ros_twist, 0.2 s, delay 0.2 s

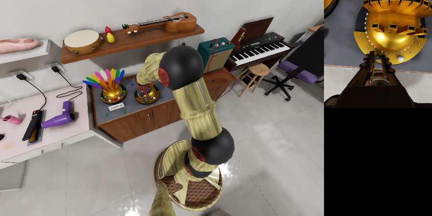R 586 149 68, 19 0 -98, 23 -97 4, 18. Base. Camera 41 173 809, 49 -15 -86, -29 -96 0

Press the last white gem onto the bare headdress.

twist: {linear: {x: -0.002, y: 0.001, z: -0.025}, angular: {x: 0.00, y: 0.00, z: 0.00}}
gripper: {position: 0.000}
cmd_vel: {linear: {x: 0.000, y: 0.000}, angular: {z: 0.00}}
